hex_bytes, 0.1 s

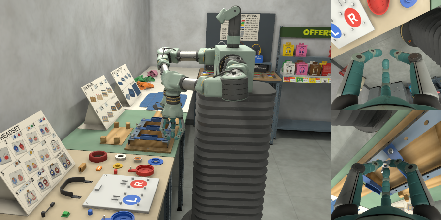R 26 607 1802, 0 100 0, -98 0 -21, 13, tips 0 -16 146, 13 7 147, -11 7 146. L 37 515 1317, 0 100 0, 6 0 100, 21, tips 0 19 146, 16 -9 147, -16 -9 147. Base. Camera 702, 0 29 96, 100 -1 0

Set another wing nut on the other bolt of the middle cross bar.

84B8128117F77F1724FFF8008008008008008007F57FC814800800800800800800D9D800800800800800800800800800800800800
